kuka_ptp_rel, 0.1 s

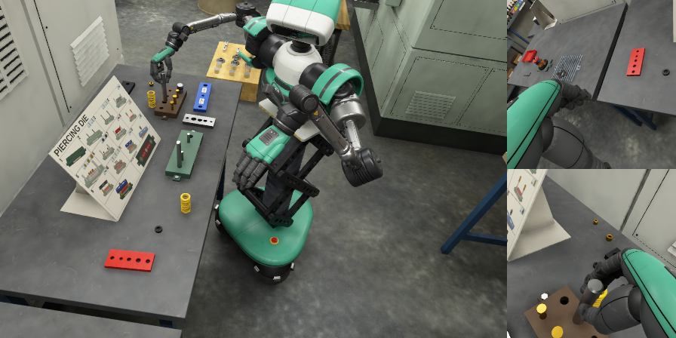R joints 102 123 -100 126 -85 45 -159, 361 -428 993, 12 39 -91, 97 -25 2, 11, tips 15 33 124, 24 59 125, 6 61 125, -9 40 58, -21 40 52. L joints 70 59 -23 104 65 -104 25, 500 338 1189, 0 0 -100, -100 0 0, 96, tips 15 12 123, 21 -106 124, 4 -106 125, -13 -107 122, -28 -104 102. Torso joints 271. Base. Camera 964 806 1849, -50 -51 -70, -78 61 11

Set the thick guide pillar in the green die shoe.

R: PTP_REL {A1 0.18, A2 -0.99, A3 3.56, A4 0.46, A5 2.30, A6 2.93, A7 0.15}
R: GRIP(0.0)
R: SET_ring({ring_x -0.9, ring_y 0.6, ring_z -0.7})
R: SET_little({little_x -0.4, little_y 1.0, little_z -0.6})
L: PTP_REL {A1 0.76, A2 -0.31, A3 -0.15, A4 -0.36, A5 -0.08, A6 -0.43, A7 -0.12}
SET_torso({t1 -2.8})
